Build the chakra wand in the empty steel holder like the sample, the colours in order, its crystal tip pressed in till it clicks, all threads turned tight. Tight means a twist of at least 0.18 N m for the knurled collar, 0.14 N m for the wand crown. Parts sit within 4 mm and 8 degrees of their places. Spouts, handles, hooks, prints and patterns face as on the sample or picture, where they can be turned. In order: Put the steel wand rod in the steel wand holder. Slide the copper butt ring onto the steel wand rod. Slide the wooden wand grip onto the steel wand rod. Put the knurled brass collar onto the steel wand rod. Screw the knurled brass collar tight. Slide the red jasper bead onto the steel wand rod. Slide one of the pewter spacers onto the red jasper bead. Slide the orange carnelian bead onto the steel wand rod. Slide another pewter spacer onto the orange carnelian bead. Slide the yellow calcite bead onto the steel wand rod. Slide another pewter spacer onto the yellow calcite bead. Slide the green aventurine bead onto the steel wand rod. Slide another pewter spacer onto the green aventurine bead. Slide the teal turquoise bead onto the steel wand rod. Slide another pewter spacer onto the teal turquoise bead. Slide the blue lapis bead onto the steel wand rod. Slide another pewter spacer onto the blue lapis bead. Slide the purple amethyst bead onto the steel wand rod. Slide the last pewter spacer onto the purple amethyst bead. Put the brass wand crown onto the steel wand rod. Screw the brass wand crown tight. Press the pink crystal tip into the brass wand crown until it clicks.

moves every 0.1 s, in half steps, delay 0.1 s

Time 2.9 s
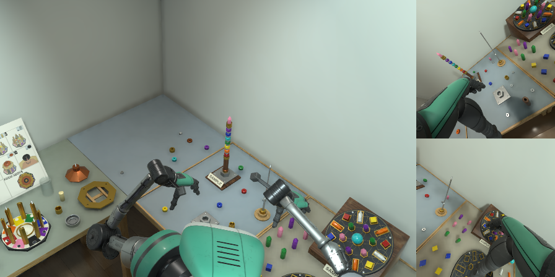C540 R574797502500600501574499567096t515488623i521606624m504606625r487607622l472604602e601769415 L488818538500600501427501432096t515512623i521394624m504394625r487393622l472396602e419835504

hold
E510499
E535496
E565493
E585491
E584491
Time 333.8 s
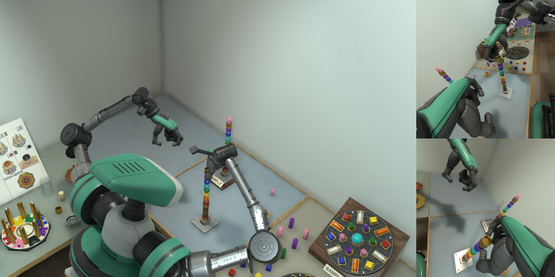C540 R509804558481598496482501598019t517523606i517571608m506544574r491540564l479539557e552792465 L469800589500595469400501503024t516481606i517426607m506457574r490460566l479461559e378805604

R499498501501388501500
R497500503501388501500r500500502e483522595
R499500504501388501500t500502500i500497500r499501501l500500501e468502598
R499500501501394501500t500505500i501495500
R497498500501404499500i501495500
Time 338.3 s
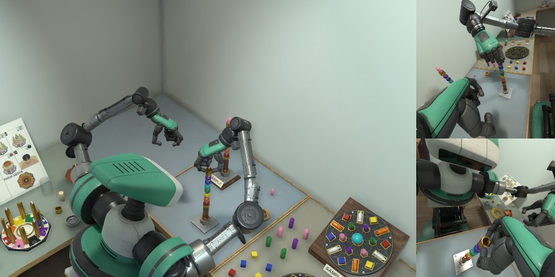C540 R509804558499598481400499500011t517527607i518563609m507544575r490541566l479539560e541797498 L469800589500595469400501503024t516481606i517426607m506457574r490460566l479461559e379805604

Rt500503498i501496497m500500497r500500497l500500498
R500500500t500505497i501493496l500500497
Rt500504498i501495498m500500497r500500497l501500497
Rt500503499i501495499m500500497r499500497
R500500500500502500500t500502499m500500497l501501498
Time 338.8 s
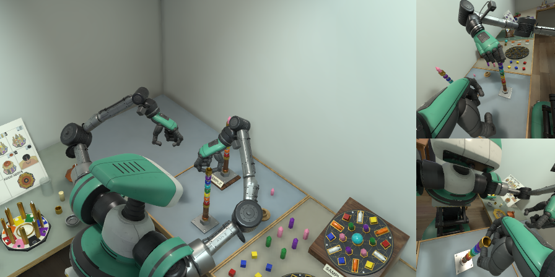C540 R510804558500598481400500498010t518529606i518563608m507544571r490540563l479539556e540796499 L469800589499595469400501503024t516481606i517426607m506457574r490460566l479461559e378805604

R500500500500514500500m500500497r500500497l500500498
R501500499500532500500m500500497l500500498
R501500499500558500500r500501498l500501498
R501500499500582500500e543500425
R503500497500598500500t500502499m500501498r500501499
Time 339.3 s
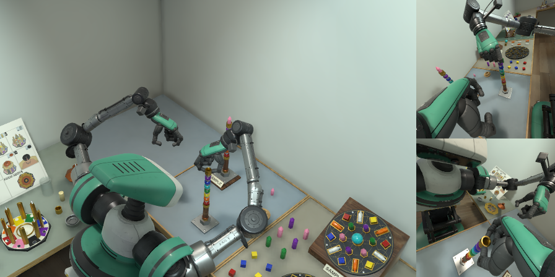C540 R509804558493598482407500536009t517529606i518563608m507544567r490541559l479540553e546797489 L469800589500595469400501503024t516481606i517426607m506457574r490460566l479461559e378805604

R503500497500608500500t501503498i501493497r500501498l500501499e539490392
R501500499500612500500t501504498m500501498l500501498
R500500497500612500500i501492496m500500498r499501498
R499502496501612499500t500505498i501491496m500500498r499501498e499458415
R499502496501612499500
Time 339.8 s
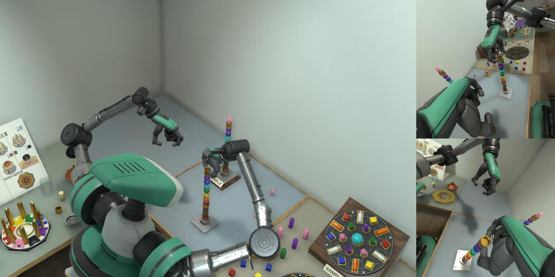C540 R509804558481598495478501598009t518529606i518563608m507545564r490542557l478542551e552791465 L469800589499595469400501503024t516481606i517426607m506457574r490460566l479461559e379805604

R497502497499612499500
R499502499499612499500e467430485
R499502499499612499500
R497502497499612499500
R497502497500606497500e452442557
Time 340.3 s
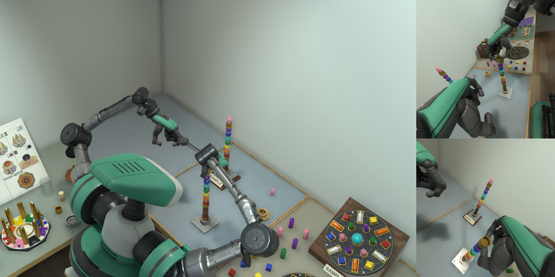C540 R509804558485598513570501571009t517529607i518563608m507545563r490543556l478542551e543774462 L469800589499595469400501503024t516481606i517426607m506457574r490460566l479461559e378805604

R497502500499598496500t501504499i501493497
R497502500497576497500t500502499i500497499
R497502500499552499500t500499500i500501500
R500502500499514499500t500498500
R501502499499480499500t500497501i500502500
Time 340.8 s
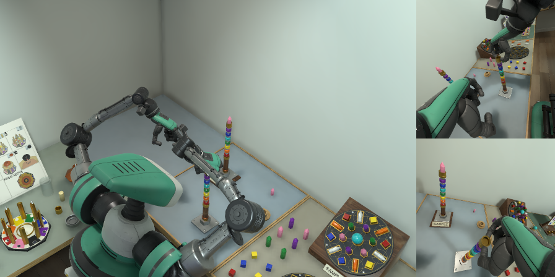C540 R509804558495598519597500523011t517529606i517564609m507545563r490543556l478542551e535766473 L469800589499595469400501503024t516481606i517426607m506457574r490460566l479461559e378805604

R501500499499444501500t500497501i500502500
R503500500499420501500t499495500i499506500m500500501r500500501l500500501e549548450
R503500500500402500500i499506499m500499505r500499502
R503500500501392501500t500498499m500498507r500498506l501498505
R501498501501388501500i500501499m500499507r500499504l500499503e545572466
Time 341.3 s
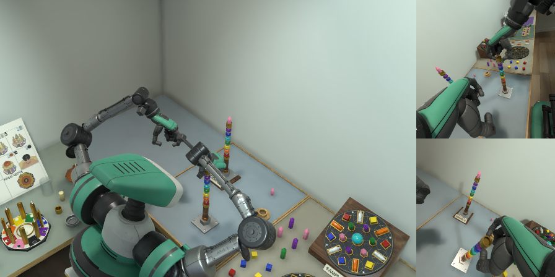C540 R509805558484598510558501581019t516523607i517571608m507543567r490541559l478541553e547779463 L469800589500595469400501503024t516481606i517426607m506457574r490460566l479461559e379805604

R501498501501388501500m500500506l501497504
R500496503501388501500r500500502l501498503
R501500504501388501500m500500503
R501500504503388503500r500500502e508544558
R501500501500388503500r500500502l500500501
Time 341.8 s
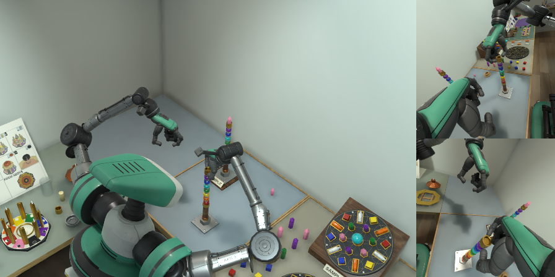C540 R509805558483598492463501593018t517523606i517570608m507543574r490541563l479538558e553794468 L469800589499595469400501503024t516481606i517426607m506457574r490460566l479461559e378805604

R497498500501388501500r500500502
R497498500501388501500t500502500i500498500r500499502l500501502
R497500500501394501500t501505500i501495500e461504597
R497500500500404500500
R499500499501426499500i501495500
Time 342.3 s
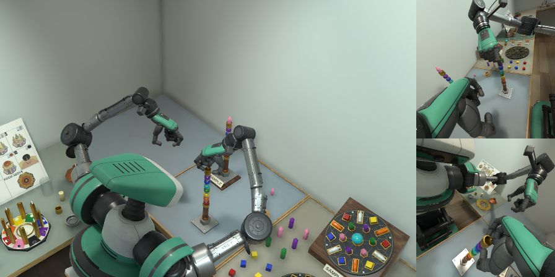C540 R510804558495598481403499523013t517527606i518567608m507543574r490540566l479539560e545798492 L469800589499595469400501503024t516481606i517426607m506457574r490460566l479461559e379805604

R499500499501450499500t500502500i500495500
R500500500500486497500i500495500
R500498500499520499500t500498500i500499500
R501500499499556499500t500501499i501498499m500500499r500501499l500500499e532498447
R503500497500582500500t500505497i501496497m500500497r500500497l501500497
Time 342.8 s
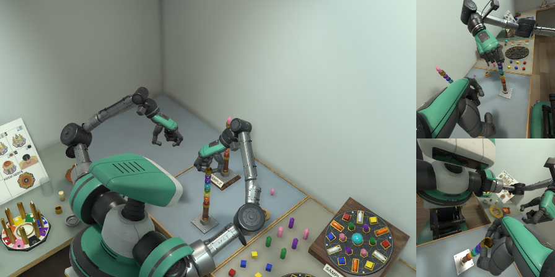C540 R509804558497598481401500513011t517527607i518563608m507543574r490540566l479539560e542798497 L469800589500595469400501503024t516481606i517426607m506457574r490460566l479461559e379805604

R503500497500600500500t500505498i501495497
R501498499500608500500m500500497r500500497e537492399
R501498499500612500500m500500497r500500497l501500497
R500498497501612499500t501504499i501495499m500500497e516470404
R500500497501612499500t501504499m500500497r500500497
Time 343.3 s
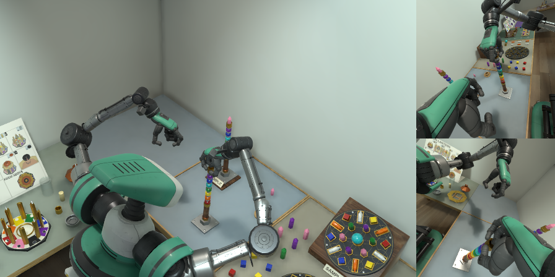C540 R509804558484598490450501587004t517532604i519559605m507543570r490540561l479539556e552796474 L469800589500595469400501503024t516481606i517426607m506457574r490460566l479461559e378805604

R500500497500610500500t500504500i500496500m500500497r500501497l500500498e489448436
R500500500501576501500t500504500i500496500m500500497l500500498
Rt500504500i500496500m500500497r500501498l500501498
R503500500500506500500t500504499r500501498l500501498
Rt500504499i500496499m500501498
